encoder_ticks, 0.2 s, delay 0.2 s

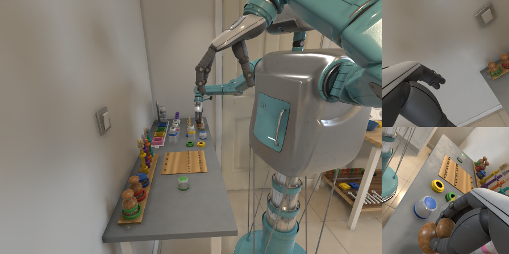R joints -12 62 29 58 97 -94 -106, 252 -614 91, 0 0 -100, 45 90 0, 19, tips 15 28 124, 24 61 125, 6 63 125. L joints 107 53 -56 121 86 -110 63, 396 231 492, 0 0 -100, -100 0 0, 96, tips 15 12 123, 21 -106 124, 4 -106 125. Torso joints 412. Base. Camera 566 651 570, -18 -91 -37, -98 21 -5
1906,2748,2372,2708,3151,978,847,19,15,28,124,24,61,125,6,63,125,3271,2652,1406,3423,3023,801,2765,96,15,12,123,21,-106,124,4,-106,125,412,0,0,2048

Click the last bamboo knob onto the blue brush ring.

1828,2771,2523,2904,3183,927,1056,4,16,40,121,23,56,123,6,57,123,3271,2652,1406,3423,3023,801,2765,96,15,12,123,21,-106,124,4,-106,125,412,0,0,2048
